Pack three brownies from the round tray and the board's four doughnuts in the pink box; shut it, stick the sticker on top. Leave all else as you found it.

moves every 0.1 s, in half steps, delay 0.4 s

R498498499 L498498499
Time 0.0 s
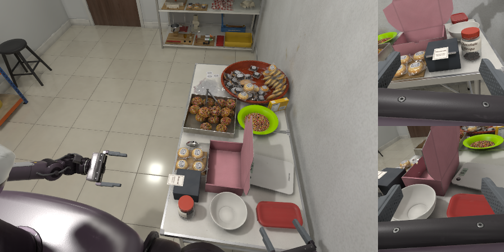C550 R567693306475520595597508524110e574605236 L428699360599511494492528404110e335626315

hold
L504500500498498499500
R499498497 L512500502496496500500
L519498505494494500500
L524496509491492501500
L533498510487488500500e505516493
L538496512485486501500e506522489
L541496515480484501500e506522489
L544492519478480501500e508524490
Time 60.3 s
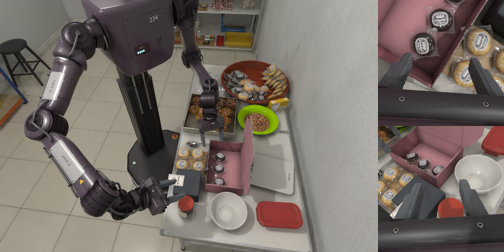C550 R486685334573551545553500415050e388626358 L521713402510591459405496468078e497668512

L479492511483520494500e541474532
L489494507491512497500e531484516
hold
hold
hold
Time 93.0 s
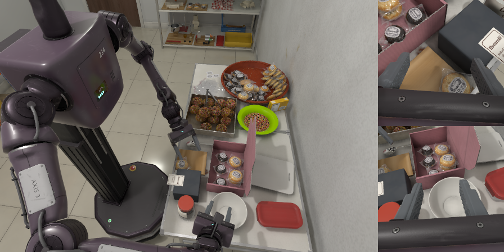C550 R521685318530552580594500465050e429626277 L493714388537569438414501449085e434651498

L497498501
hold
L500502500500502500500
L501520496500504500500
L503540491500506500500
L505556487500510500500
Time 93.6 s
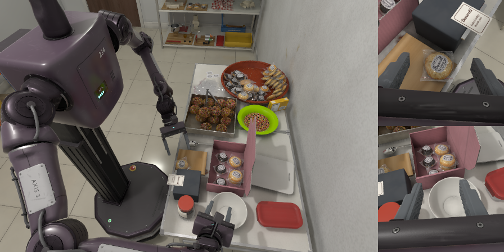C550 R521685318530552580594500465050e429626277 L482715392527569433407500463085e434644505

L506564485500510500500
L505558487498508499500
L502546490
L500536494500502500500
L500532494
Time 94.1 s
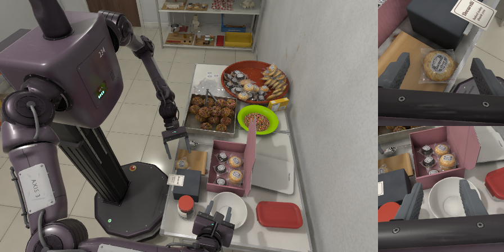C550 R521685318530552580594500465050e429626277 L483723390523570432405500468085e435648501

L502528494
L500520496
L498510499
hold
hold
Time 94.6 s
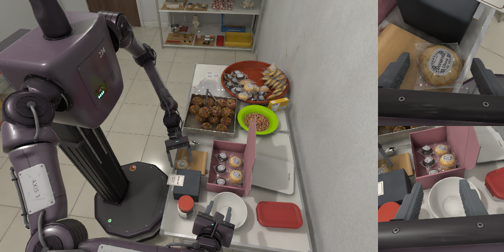C550 R521685318530552580594500465050e428626277 L484736386520569431404500472085e437654494

L499498502500500500463
hold
hold
hold
hold
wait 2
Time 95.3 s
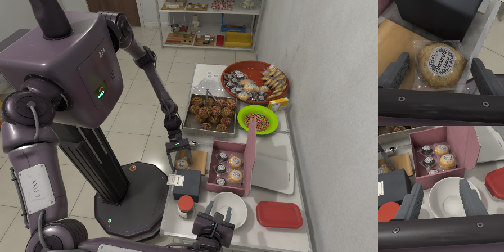C550 R521685318530552580594500465050e428626277 L484739386520569431404500472085e437655492

hold
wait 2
L498482506e493496506
L496462511500498500500
L494442517500492500500
L499430521500486500500
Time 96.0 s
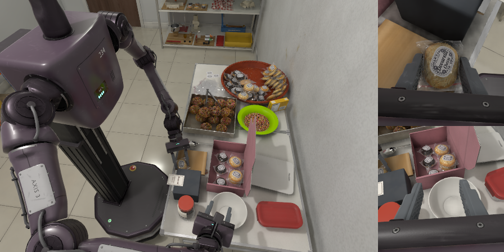C550 R521685318530552580594500465050e429626277 L484739386520569431404500472049e437655492

L507424522500476500500
L516426521500468500500
L529446515502466501500
L541470509501468503500
L554486503499470502500
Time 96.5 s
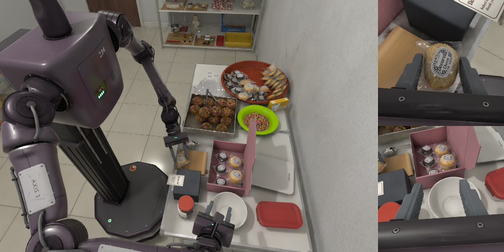C550 R521685318530552580594500465050e429625277 L484727389524569432406500466049e434650499

L561496501500470500500
L566498501500468500500e498536459
L566498501502466501500
L566498501502466501500
L566498501500466500500
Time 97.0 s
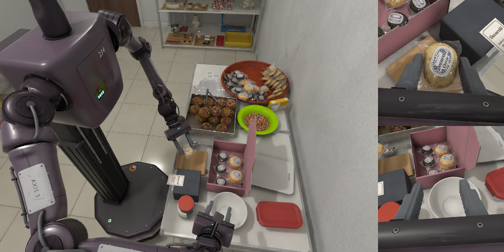C550 R521685318530552580594500465050e429625277 L491715392540570442419499442049e431649501

L563498502500466500500
L563498502502468501500
L563498502502468501500
L565498503500466500500e527522439
L563498502500466500500e532520437
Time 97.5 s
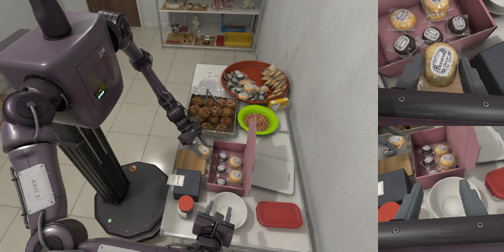C550 R521685318530552580594500465050e428626277 L512715392557571459443499418049e432658489

L563498502502468501500e540514438
L563498504502468501500
L561498503500468500500
L552496504500472500500
L539496504502478501500
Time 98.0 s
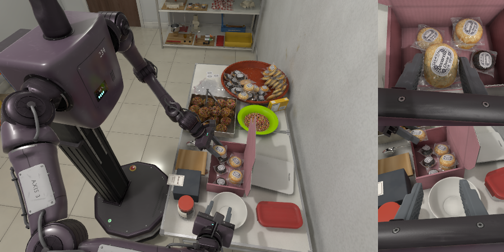C550 R521685318530552580594500465050e428626277 L529715392566572478469499405049e439664474

L522498504502486501500
hold
hold
hold
L504518501
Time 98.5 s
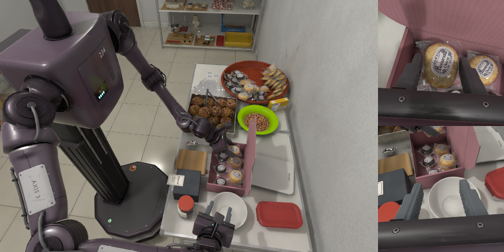C550 R521685318530552580594500465050e428626277 L546715393568573499499500400049e451664460

L508540501
L513556500
L515560501
L512550502e500502470
L508534503
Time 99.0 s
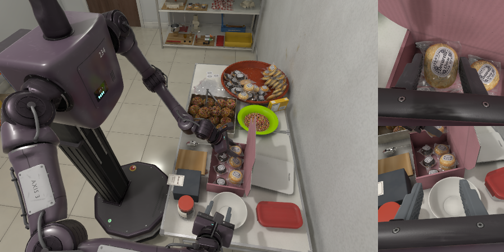C550 R521685318530552580594500465050e428626277 L547716393568573501501500400049e452664458

L503526503
L503518503498500499533
L500510500
hold
L499498502
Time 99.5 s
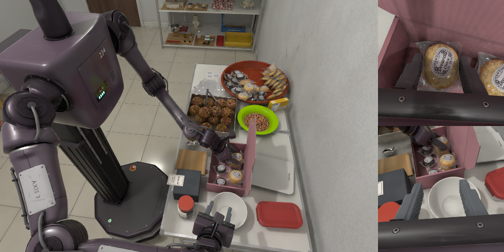C550 R521685318530552580594500465050e428626277 L551731392568573501501500400049e452665452

hold
hold
hold
hold
hold
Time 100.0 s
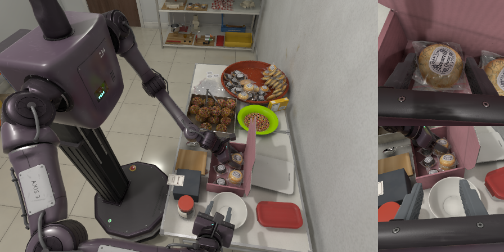C550 R521685318530552580594500465050e428626277 L551734392568573500501500400075e453665451

hold
hold
R499498504497500501500 L497494503
R502500511490502505500 L493474502
R505502521482504508500 L487452501500500500497
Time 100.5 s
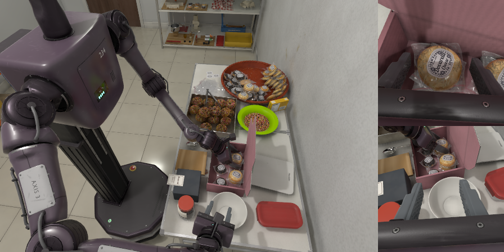C550 R521685318530552580594500465050e428626277 L551734393568573500501500400082e453665451

R507506528472506511500 L482434504500502500500
R510506531467506514500 L482424508501504498500
R509506533467506515500 L486428516499510497500e485498541
R510506531466506517500 L491442524497518497492e474500546
R512506530467506515500 L495452530496524494500e469500550
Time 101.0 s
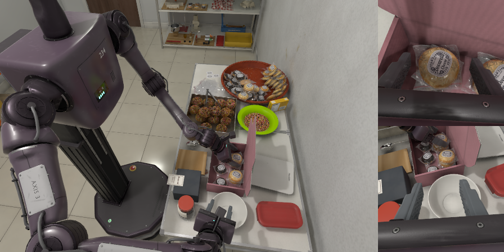C550 R522685320529558576593501464050e428625277 L550728392568573500501500400082e452665454

R513504528470506512500 L498460533495526492496
R514502525475506510500 L499464538495530490500
R518500520480504508500 L498466540495534490496
R523500519485502505500 L499466542495534492500
R532498518490502505500 L499466542495534492496
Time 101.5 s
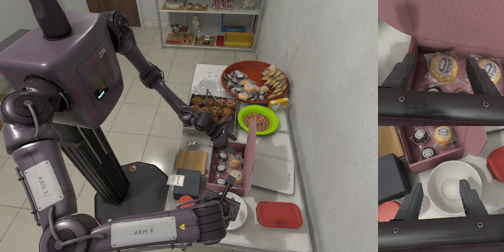C550 R525687327523580555591502459050e437623280 L547712396570571492490498400071e446664467

R546496515500502500500 L497466542495536492500e491476548
R553494511508500495500 L496466541493536491496
R552494504516498491500 L496466541493534491500
R545492500519498488500e523490519 L496466539495534492495
R526492499e514488509 L497468537496536492500
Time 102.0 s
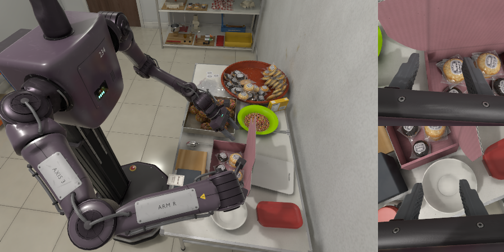C550 R532688333518591537589501455050e449621288 L547701408569564466458497409059e438660483

R507496498503500497500 L499470536498536493500
L505474534503536497500
L509476529509534499500
L512482519512530502500
L512488513515526506500
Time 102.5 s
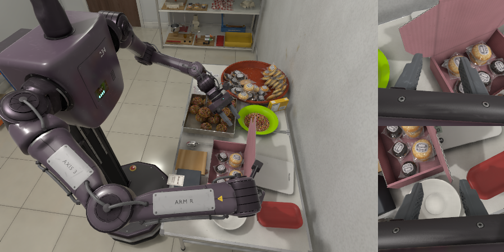C550 R545687335523585547590500455050e455618294 L546692419558556441430497429050e439651496

L514492507517524506500
L515494506518522504500
L516496504519522507500
L518498502523522508500
L522498499524522509500
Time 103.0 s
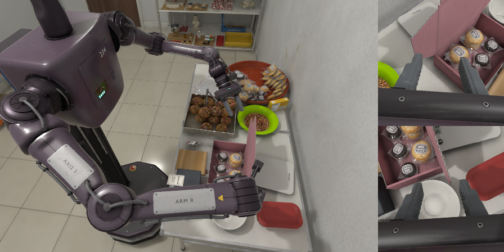C550 R545687335524585547590500455050e455618294 L549687426538562431412501453050e453642501

L522498498524520509500e579454453
L520496499523518508500e572448456
L515496501519514505500e559454460
L506498500512508502500
hold
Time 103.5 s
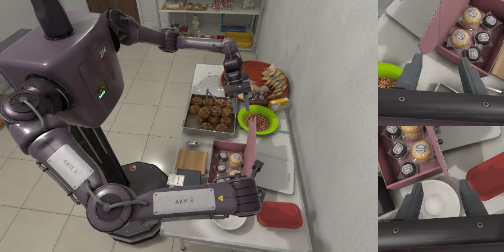C550 R545687335524585547590500455050e455618293 L555687427519576438404502473050e471634493

L496498500
hold
R496498500 L498498499500500500500
hold
R499506504 L499506491
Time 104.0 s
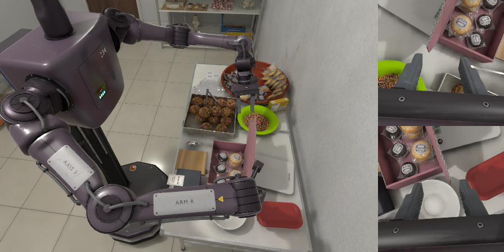C550 R545687335524585547590500455050e455618293 L559687427509585448401500483050e482625486

R501518509 L498524482e513498483
R505530517 L502542473e517496477
R507538522500502500500 L504552465e520496469
R506538524 L505552463500502500500e521498461
R505534521 L503546469e519500460
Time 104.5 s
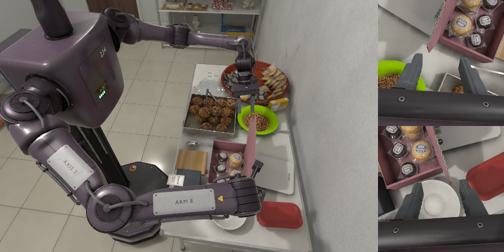C550 R545688335524585547589500455050e455618294 L559688427509585448401500483050e483626486

R501522513 L501530479
L496512492501500498500
R496498500
hold
R497498501500500500497 L496496499500500500497
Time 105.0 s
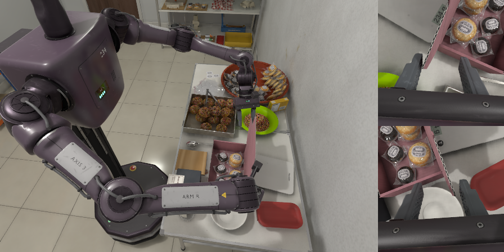C550 R547697340524585547589500455050e458622300 L561700419508585447401499484050e487625479

L496498499
hold
hold
R494498498501500498497 L496498500500500500497
hold
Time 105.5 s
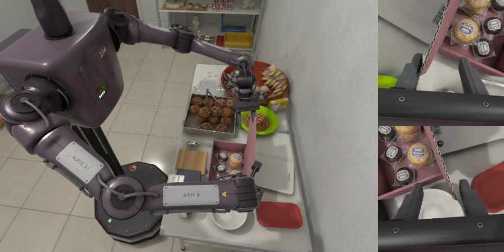C550 R548699341524585547589500455050e459622301 L561703417508585448401500484050e487626478

R496498500500500500497 L496496499500500500497
hold
R497498501500500500497 L498498499500500500497
hold
R496498500500500500497 L496498499500500500497
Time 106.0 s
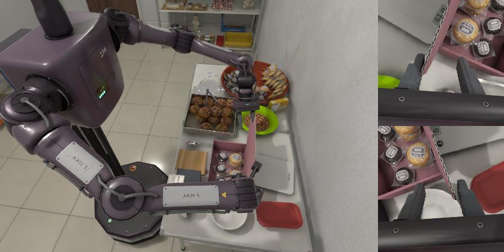C550 R548699341524585547589500455044e458622300 L561703417508585448401500485044e487626478

hold
R496496500500500500497 L496498500500500500497
hold
R496498499500500500497 L496498500501500498497
hold
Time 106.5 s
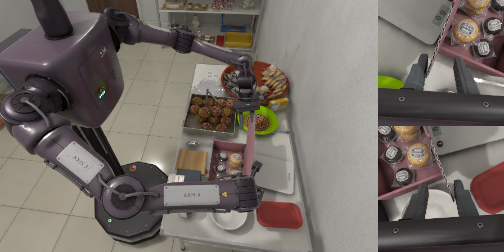C550 R548699341524585547589500455035e459622301 L561703417508585447401500485035e487625478

R496498500500500500497 L496498499500500500497
hold
R496498500501500498497 L496498499500500500497
hold
R496498499500500500497 L496496500500500500497
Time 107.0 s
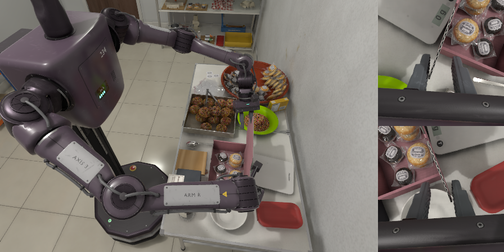C550 R548699341524585547589500455029e459622301 L561703417508585448401500485029e487626478

hold
R496498500500500500497 L496498499500500500497
hold
R496498500500500500497 L496498499500500500497
hold
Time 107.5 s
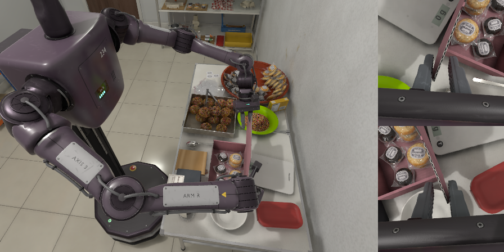C550 R548699341524585547589500455020e458622300 L561703417508585448401500485021e487625478

R496498500500500500497 L496498500500500500497
hold
R496498499500500500497 L496498500500500500497
hold
R496498499500500500497 L496498499501500498497
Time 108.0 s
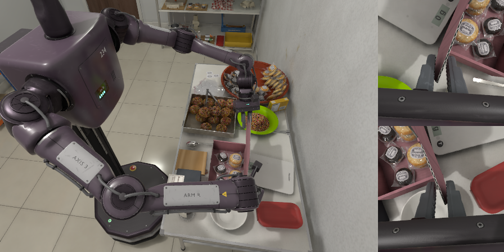C550 R548699341524585547589500455014e459622301 L561703417508585448401500485015e487625478

hold
L497498501500498500500
hold
hold
hold
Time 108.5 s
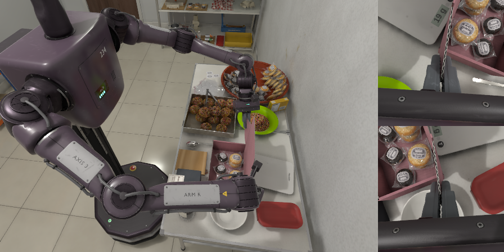C550 R548699341524585547589500455002e459622301 L561703417508585447401500485002e487626478

R494500498500502500500
hold
R494500500500506500500 L496498500500494500500
R490500503500516500500 L492498499500484500500
R487500506500526500500 L490498498500474500500
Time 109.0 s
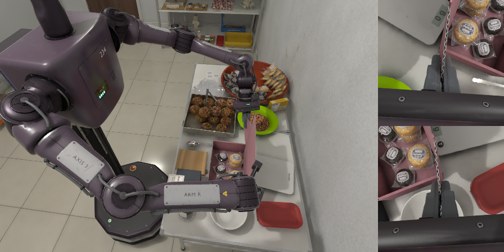C550 R548699341524585547589500455001e459622301 L561703417508585447401500485002e487626478

R485500507500534500500 L486498497500466500500
R484498509500538500500 L487498495500464500500
R483498511500538500500 L487498495500462500500
R485500512502536501500 L488498493500462500500
R487500512502536501500 L488498493500462500500
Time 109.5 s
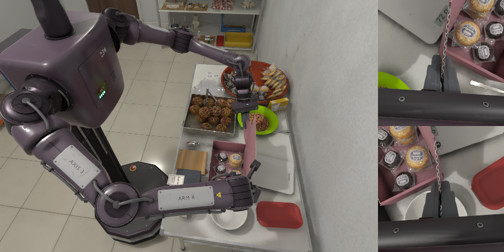C550 R547699342528585545585500448001e454625297 L560703417512585448403500477002e484628482

R489498513500538500500 L488498491500464500500
R489498513501536498500 L488500491498464499500
R490500515501536498500 L488500491498462499500
R489500517501536498500 L488500491499462497500
R489500517501536496500 L488500491499464497500
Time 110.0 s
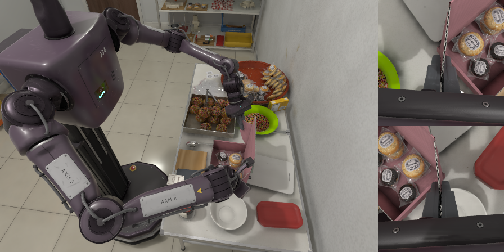C550 R544699345541585533562500422001e446631292 L557703415529585456417500445002e476632490

R489502517501536496500 L486500491498464495500
R489502517500536494500 L487502489498464495500
R487504517501534492500 L487502489496466492500
R487506517502534490500 L486502491495466490500
R487506519502532488500 L485504490493466489500
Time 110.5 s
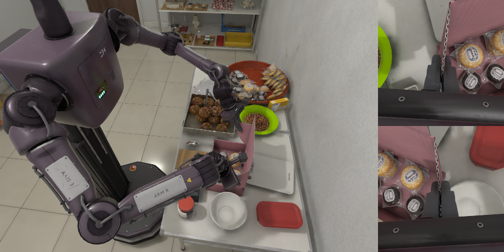C550 R541699349553584514527499404001e442636293 L554703413545584470444501417002e471636491

R485510518502530484500 L485506490493468485500
R483514517502526477500 L482508491492472480500
R479518516502520473500 L479512492493480474500
R476522513498512470500 L479514494492488469500
R476528508497506467500e538466506 L477518498493494467500
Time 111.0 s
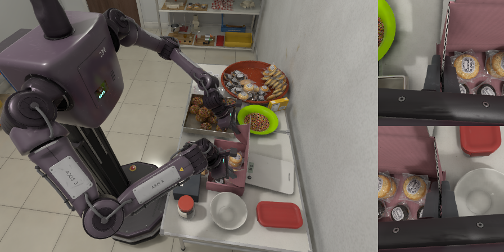C550 R538700353561579495494499400001e441642297 L551704410560579485475500403002e468641489

R475530506497500467500e540478523 L478518501494498466500
R476532502494496466500e546488543 L480520503496502464500
R478534501491494467500e545500562 L483522505499504463500
R484532498490494469500e527520565 L488520504501504464500
R488526498493494474500e503538556 L488516504500504470500
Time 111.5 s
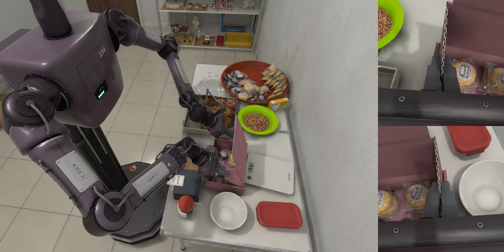C550 R533705357578559482475503403002e447636296 L545708409579560492492496400002e469640489

R490518498494494483500e489536534 L490510503501502479500
R494508500496496492500
L498498499
hold
L497498501500500500497
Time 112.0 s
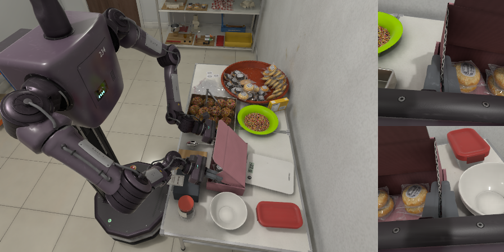C550 R528712357592533482479503402002e456637312 L541714410593534487488496401002e469647480

hold
hold
L498498499500498500507
L500498500500498500518
hold
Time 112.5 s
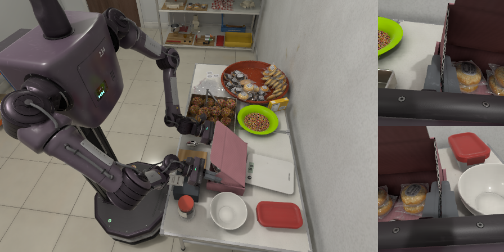C550 R527713357595527483481503402001e455640314 L541715410595527486487497401002e468649478

hold
hold
hold
hold
L494498498
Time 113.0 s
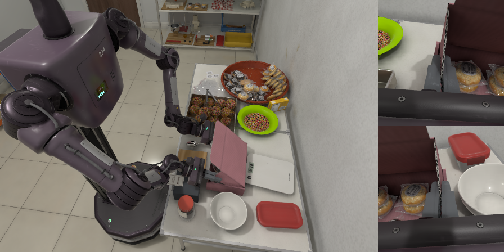C550 R527713357595527483481503402001e455640314 L541715410595527487487497401001e468649478

L476494502
L455486507
L440480512499498502500
L437476519497496503500e475502527
L460478534491490507500e471498538
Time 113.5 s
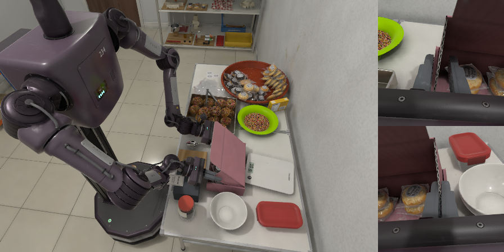C550 R527714357595527483481502402001e455640314 L541715411595527487487497401020e468649478

R498500499 L485478546483484511503e480486542
L502480552479480516500
L507480551479478518506
L511474540479478518500
L510470525479478518506
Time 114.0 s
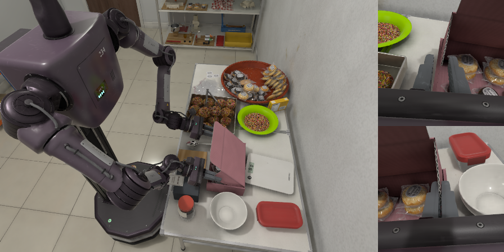C550 R527714357595527483482502402001e455640314 L527710416595531489491493401020e463649485

L511466510479478518500
L513464500479480518504
L513462494479480518500
L512460490478478520504
L512460485478478520500
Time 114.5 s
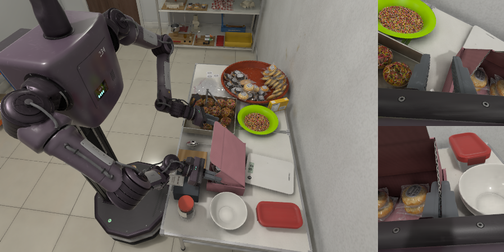C550 R527714357595527483482502402001e455640314 L529704427590543499511475404030e461641496

L512460485479480518504
L512460485479480518500
L510462485479480518500
L507466486479478518500
L508468484479478518500
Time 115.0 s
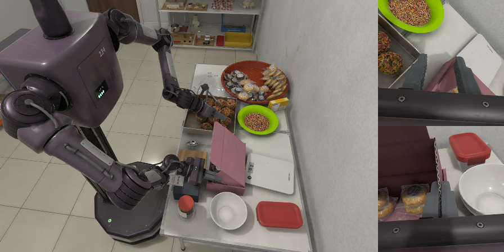C550 R527714357595527483482502402001e455640314 L534693426579561507538459417038e460637500

L507472481479478518500
L506478479479478518500
L503484474479478518500
L498488470479478516500
L497490469479478516500
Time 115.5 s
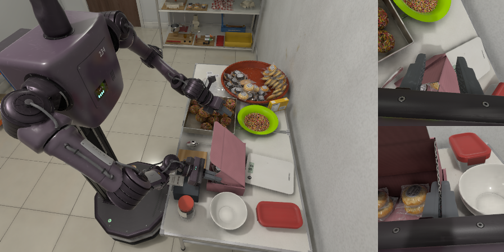C550 R527714357595527483482502402001e455640314 L536685423567573508559453434042e446655488

L495492466479480518500
L494496464479480518500
L494496466481480516500
L493500467484484513500
L491504467486486510500
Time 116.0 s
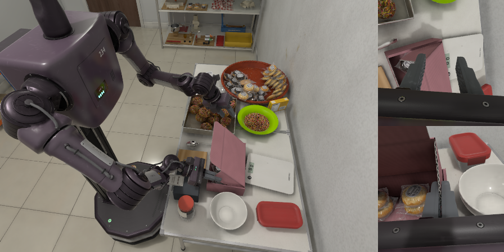C550 R527714357595527483482502402001e455640314 L537680416553585504578453459042e444665467

L487512465491492507500
L485518465497496503500
L483522472499498502500
L480526484
L481532493500500504500
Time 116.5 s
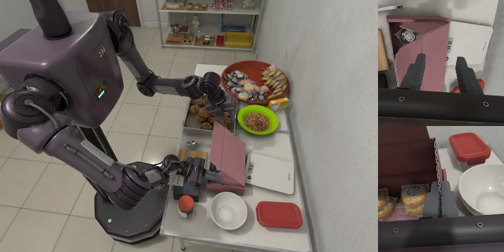C550 R527714357595527483482502402001e455640314 L536680406538592495591461483042e446666454

L483538500
L487542501500500504500
L491546501500500504500
L500542500
L503534499
